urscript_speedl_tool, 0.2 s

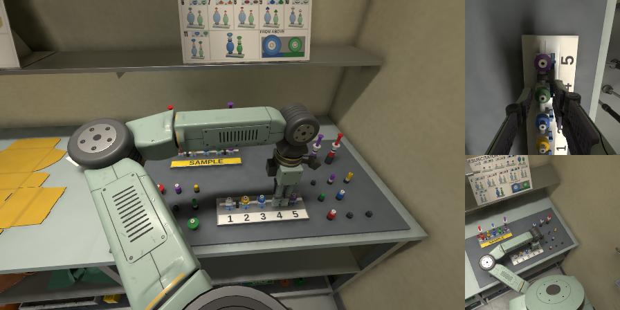R 134 466 339, 0 100 0, 7 0 -100, 31. Base. Camera 535, 0 67 74, 100 0 0

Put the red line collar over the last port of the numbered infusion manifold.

speedl(in_tool([0.000, 0.000, -0.025, 0.00, 0.00, 0.00]), a=5)
rq_move(189)
set_base([0.000, 0.000, 0.00])
